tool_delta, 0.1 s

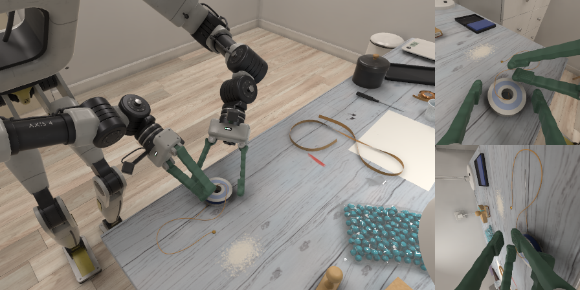R -28 544 453, 71 47 -53, -38 88 28, 16. L -2 572 493, -22 58 -78, -96 0 27, 102. Camera 597, 0 67 75, 100 0 0

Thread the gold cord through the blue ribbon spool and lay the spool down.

R501506479 L508500483
